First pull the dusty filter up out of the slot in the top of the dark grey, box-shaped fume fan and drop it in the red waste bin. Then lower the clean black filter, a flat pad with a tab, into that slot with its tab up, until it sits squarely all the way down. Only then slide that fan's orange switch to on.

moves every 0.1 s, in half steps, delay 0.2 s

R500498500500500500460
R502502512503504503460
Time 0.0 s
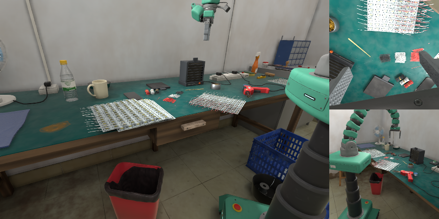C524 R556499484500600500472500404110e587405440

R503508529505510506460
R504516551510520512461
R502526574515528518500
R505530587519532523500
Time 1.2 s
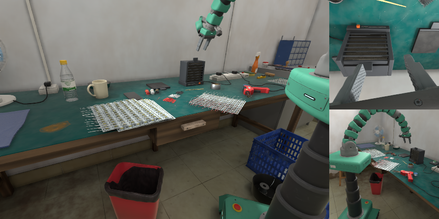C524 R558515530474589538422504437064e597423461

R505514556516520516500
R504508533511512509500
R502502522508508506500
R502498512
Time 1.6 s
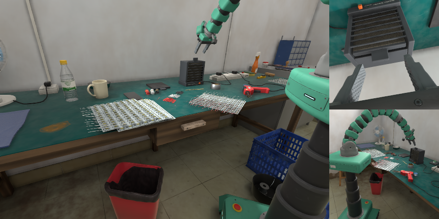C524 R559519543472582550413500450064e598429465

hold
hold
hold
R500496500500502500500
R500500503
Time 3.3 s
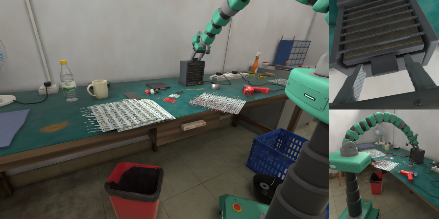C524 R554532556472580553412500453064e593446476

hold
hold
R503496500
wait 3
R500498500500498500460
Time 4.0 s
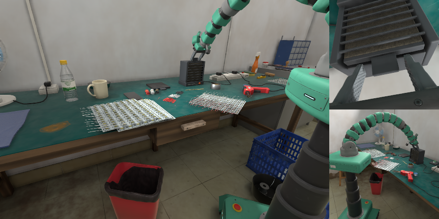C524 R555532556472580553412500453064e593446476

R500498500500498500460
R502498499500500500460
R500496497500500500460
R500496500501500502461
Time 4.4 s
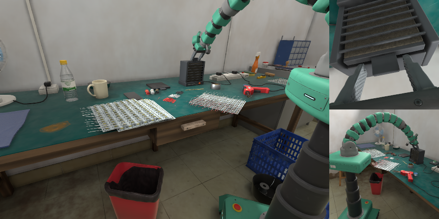C524 R554532556471580552412500452039e594446476

R500496500
R500494500
R502476499
R502454499
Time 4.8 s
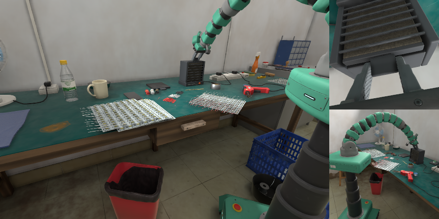C524 R554532556471580553412500452039e594446476

R500426500
R498406501
R500388500
R503380500499500498500
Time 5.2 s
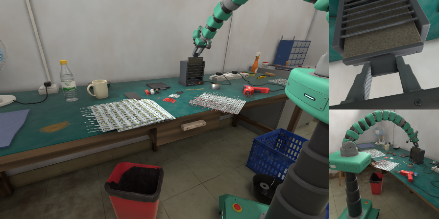C524 R554518556471580553412500452039e595437473

R502376496
R496380483500498500500
R484418443499492498500
R471458407499484498500
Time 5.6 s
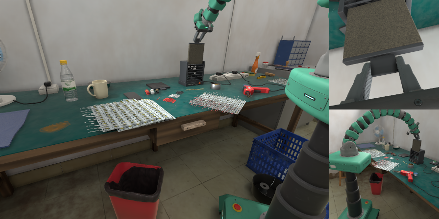C524 R554497555471580553412500452039e596427469

R462486383497480497500
R461498379495480497500
R461502376495482497500
R461500376496480498500
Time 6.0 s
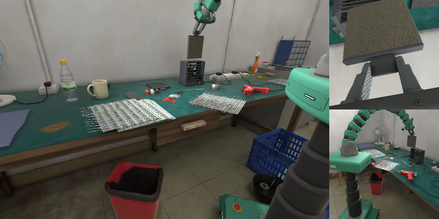C524 R547489533466580549419501442039e596411452

R461502376495480497500
R460504377495480497500e488472429
R460502377495480497500
R463504377495480497500
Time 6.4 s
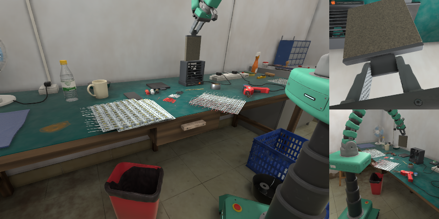C524 R539489507461581543427502431039e595404437

R463504375496480498500
R463508375496480498500
R461506376496480498500
R461508376496478498500
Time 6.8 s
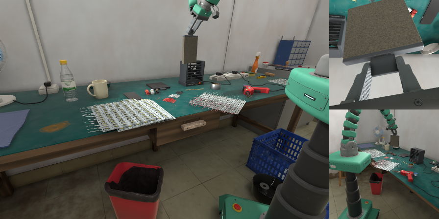C524 R531490482457582537437502422039e593400422

R461510376496478498500
R464512376496480498500
R461512376496480498500
R463514377497480500500
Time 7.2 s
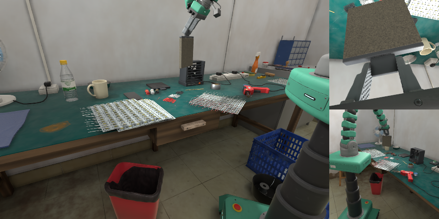C524 R524492459453583530448502415039e591398413

R464518376497478500500
R464518376497478500500
R463520377497480500500
R464522376497480500500
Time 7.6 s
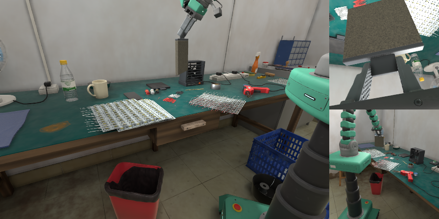C524 R516496431450584522462502407039e586398397

R466526378498478501500
R466528378497478503500
R467530379497480503500
R465532380497480503500
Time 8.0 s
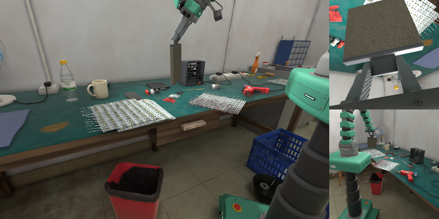C524 R508502406447584514476501403039e580401385

R467536382498478504500
R467542382498478504500
R469546382498480504500
R469550385499480506500
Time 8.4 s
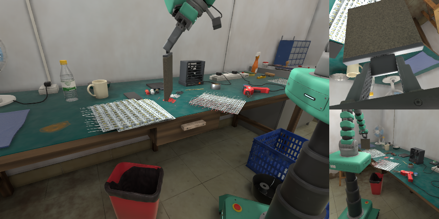C524 R501509381444583506490500401039e572406373

R472554388499478506500
R473558392498478507500
R474560400498480507500
R477556410498484507500
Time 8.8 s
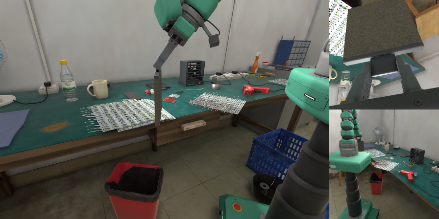C524 R494521358441581498504500400039e562415362

R485546432499488506500
R490528456498490504500e476532494
R496516477e485520507
R500510487498496501500e491514505
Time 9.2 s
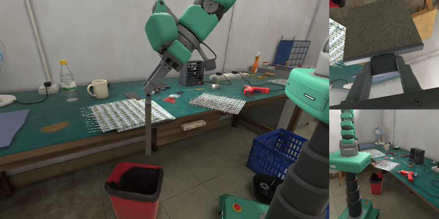C524 R490530344438578492513500401039e555424356

R502504493e494508502
R500500497e496504501
Re497502500
hold
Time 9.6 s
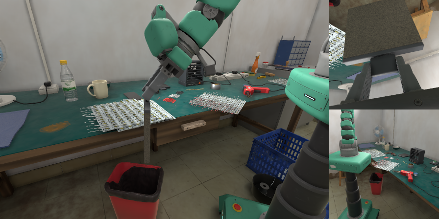C524 R490532342438578491515500401039e554426356

hold
hold
R501504502e500508500
R501514502e500518500
R500526500e500530500
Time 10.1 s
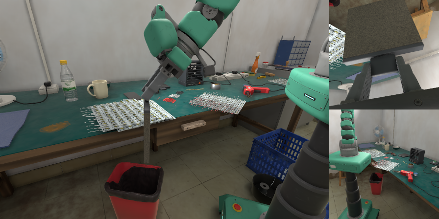C524 R490532342438578491515500401039e554426356

R502534499e500538500
R502544499e498546501
R502552499e494554502
R500552500e494554502
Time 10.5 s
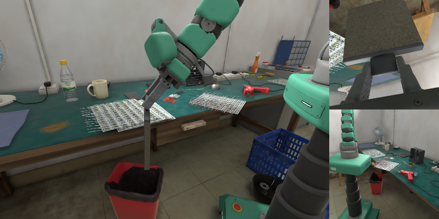C524 R490540342438578491515500401039e554434356

R500542500e498546501
R500538500e500542500
R500536500e502540499
R500538500e500542500
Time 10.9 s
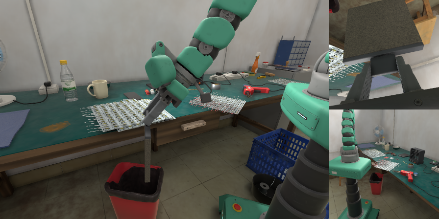C524 R490551342438578491515500401039e553444356

R503540500e500544500
R502538499e500542500
R500538500e500542500
R500540500e500544500
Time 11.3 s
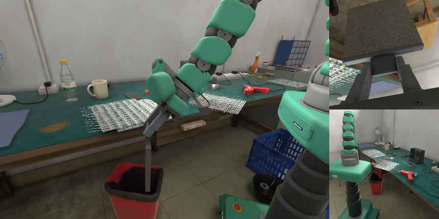C524 R490560342438578491515500401039e553453356

R501544502e500548500
R502542499e500546500
R502540499e500544500
R500540500e500544500
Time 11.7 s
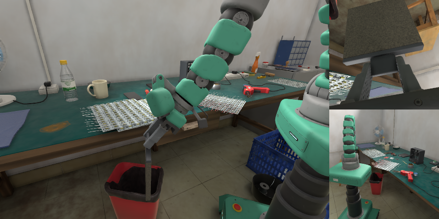C524 R490569342438578491515500401039e553462356

R501540502e500544500
R500540500e500544500
R502534499e503538500
R500524500e507530499
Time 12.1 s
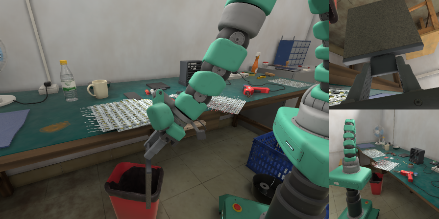C524 R490578342438578491515500401039e553471356

R500512500e504518499
Re500508500
hold
hold
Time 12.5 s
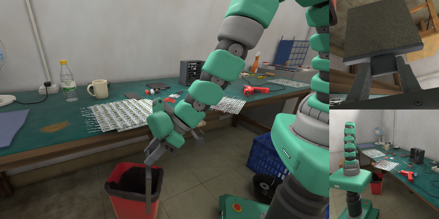C524 R490582342438578491515500401039e554475356

hold
hold
R502516506500506503500
R503536513501510507500
R502562522500516513500
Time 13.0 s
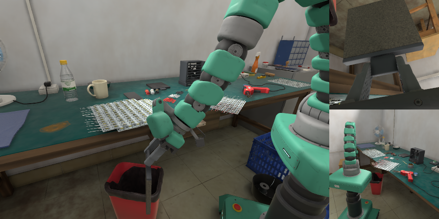C524 R490582342438578491515500401039e553477356

R503580529498520517500e462592511
R504594536500524521500e458614515
R503592541501526526500
R503590544502526527500
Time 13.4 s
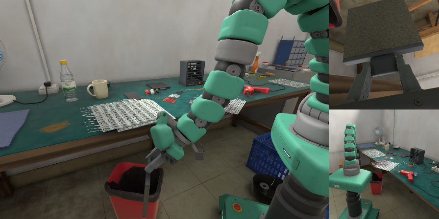C524 R490597347430571498502500400039e546494358

R503586547505526527500
R503580550506526529500
R504574551507526530500
R502568556509526529500
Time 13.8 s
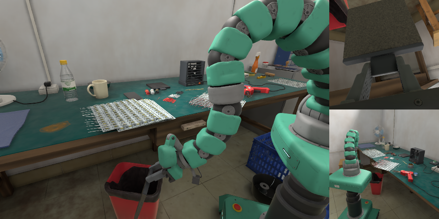C524 R489615356419557513484500401039e539522359

R502564558510524528500
R500560562512524529500
R501556564512524529500
R500550565512524524500
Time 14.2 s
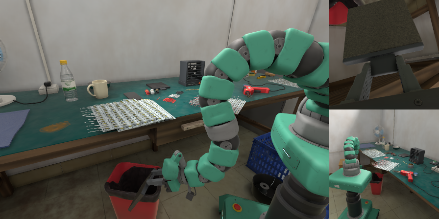C524 R489628366413541528469500405039e537542357

R500548568511524519500
R493546573513524518500e513600422
R490546581511526517500
R485552585505528509500
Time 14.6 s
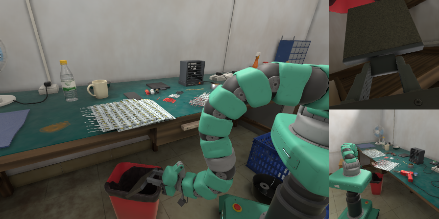C524 R488640380413522545454500411039e540566350

R483558582497528500500
R480564576491526489500
R478566570485522482500e451510557
R476562559478518477500
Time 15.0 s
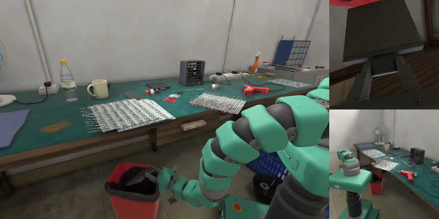C524 R483654400423515563437500423039e540588340

R474564556470516473500
R475556542471512475500e458472569
R483544530472510476500e461468566
R482536523476508481500e471476550
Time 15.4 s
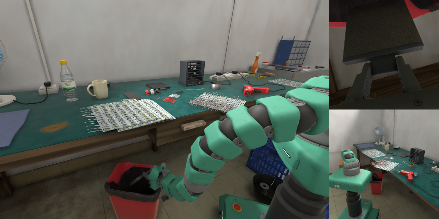C524 R478668412436536568427500431039e531586353

R490524513483504486500e483486535
R497514505489502491500e493492516
R498506504493500495500e496494514
R497504500496500498500e500500503
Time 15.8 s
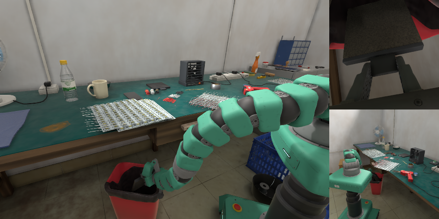C524 R475674416445552565424500435039e527583359

hold
hold
R501494502500500500500
hold
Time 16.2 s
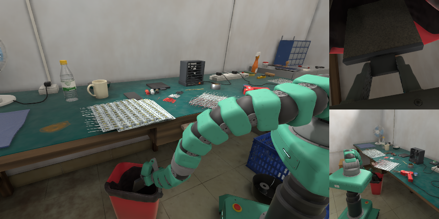C524 R475676416446556564424500436039e526582361

hold
R500498500
hold
hold
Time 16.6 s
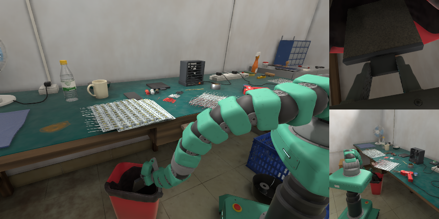C524 R475676416446556563424500436039e526582361

hold
hold
hold
hold
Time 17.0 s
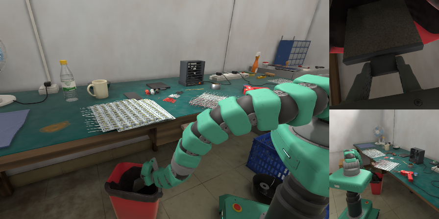C524 R475676416446556563424500436039e526582361

hold
hold
hold
R500498500500500500515
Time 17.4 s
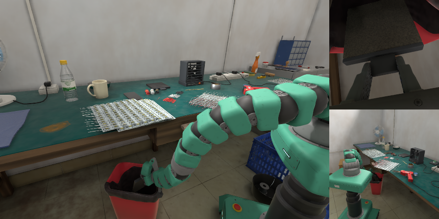C524 R475676416446556563424500436039e526582361

hold
hold
R502496499
hold
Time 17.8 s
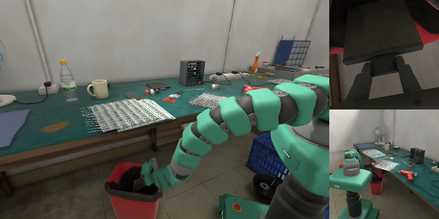C524 R475676416447556563424500436054e526582361

hold
hold
hold
hold
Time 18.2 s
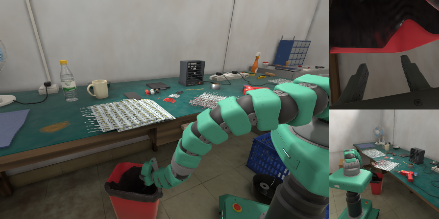C524 R475676416446556563424500436054e526582361

hold
hold
hold
hold
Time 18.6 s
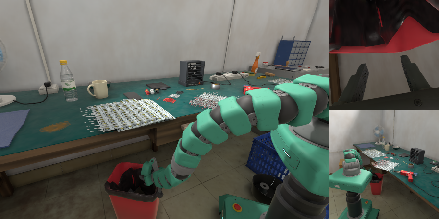C524 R475676416446556563424500436054e526582361

hold
hold
hold
hold
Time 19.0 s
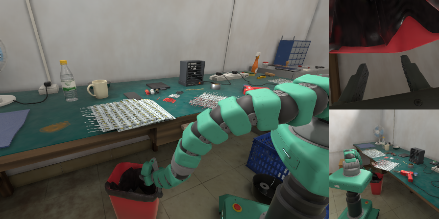C524 R475676416446556563424500436054e526582361

hold
hold
R500494497501500502500
R499484483507498505500
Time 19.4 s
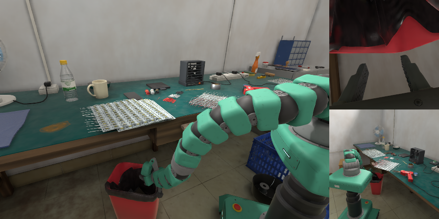C524 R475676416446556563424500436054e526582361

R498472460511494509500
R496454430513486513500
R495436410517480514500
R492420400514472514500
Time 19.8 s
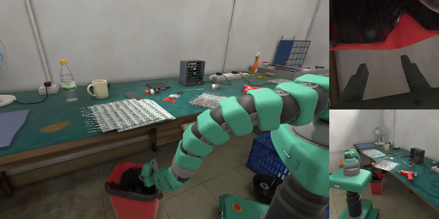C524 R475672410442550564426500433054e527581355

R495418395510468512500
R499414399506464508500
R499410399503460503500
R500404406499458498500
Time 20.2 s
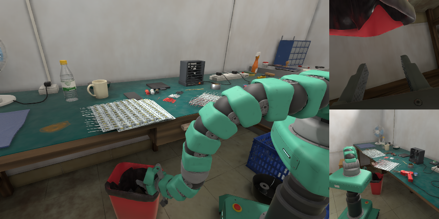C524 R474656389425539554442500419054e529568346

R501400408497456497500
R505396415496458493500
R507394421497458490500
R510394431496460485500
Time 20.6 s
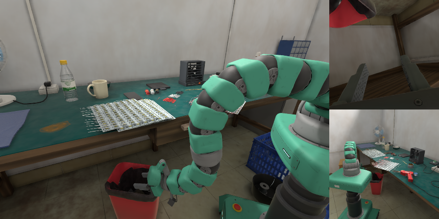C524 R476636370413541529469500405054e532546348

R514396442497464484500
R516396450499468483500
R517394457499472480500
R517392467500474479500
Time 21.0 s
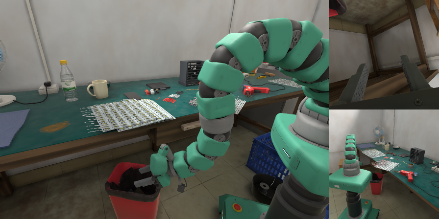C524 R479615356413549504495500400054e538518349

R518390477502478477500
R519388489501482476500
R521384503502488475500
R522380520504494473500
